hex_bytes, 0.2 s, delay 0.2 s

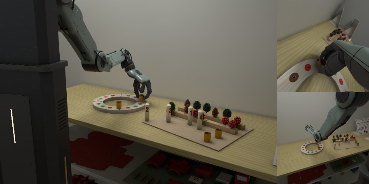R 25 449 1558, 0 100 0, 88 0 -47, 29, tips 18 32 148, 31 80 149, 8 80 150, -13 52 67. Base. Camera 506, 0 26 96, 100 -1 0

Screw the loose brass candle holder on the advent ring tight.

8007F68008027F858BB9F80080080080080F8008008008008017F283B800800800
